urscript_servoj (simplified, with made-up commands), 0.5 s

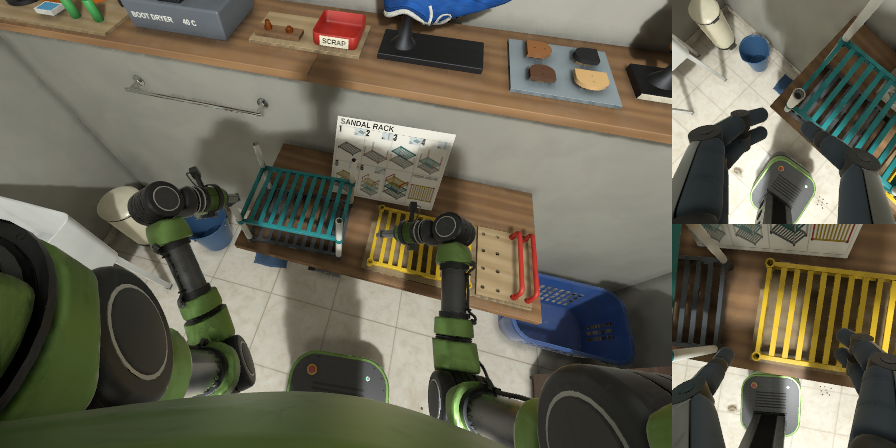R joints -1 -2 105 43 -85 79, 526 -128 194, 40 6 -92, 12 -99 -2, 113, tips 0 -65 146, 12 64 146, -12 64 146. L joints 33 -4 127 42 -96 93, 474 388 320, 39 23 -89, 52 -86 1, 36, tips 0 27 145, 12 -26 146, -12 -26 146. Torso joints 816. Base. Camera 97 10 984, 49 7 -87, 15 -99 0
right: servoj([-0.0238, -0.0405, 1.8274, 0.7529, -1.4831, 1.3713])
right: rq_move(27)
right: set_thumb([0.000, -0.065, 0.146])
right: set_index([0.012, 0.064, 0.146])
right: set_middle([-0.012, 0.064, 0.146])
left: servoj([0.5820, -0.0621, 2.2179, 0.7266, -1.6739, 1.6188])
left: rq_move(183)
left: set_thumb([0.000, 0.027, 0.145])
left: set_index([0.012, -0.026, 0.146])
left: set_middle([-0.012, -0.026, 0.146])
set_torso([0.816])
set_base([0.000, 0.000, 0.0000])

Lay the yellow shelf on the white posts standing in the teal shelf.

right: servoj([0.1717, 0.0667, 1.5155, 0.7578, -1.3590, 1.2564])
right: set_thumb([0.000, -0.066, 0.146])
right: set_index([0.012, 0.065, 0.147])
right: set_middle([-0.012, 0.064, 0.147])
left: servoj([0.7439, 0.0191, 2.1988, 0.8123, -1.8020, 1.5610])
set_base([0.000, 0.000, 0.0001])
